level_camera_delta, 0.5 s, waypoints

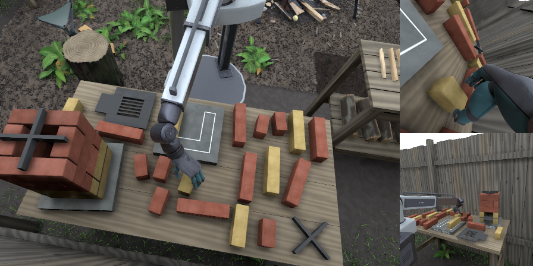R -8 901 244, -13 91 -40, 96 1 -30, 67, tips 15 6 122, 21 88 123, 4 89 123, -12 89 119, -28 90 104. Base. Camera 990, 4 90 44, 100 -4 0

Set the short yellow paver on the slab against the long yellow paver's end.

R498543500499501500484t500505499i500489500m500490500r500490500l500498501 B500501500
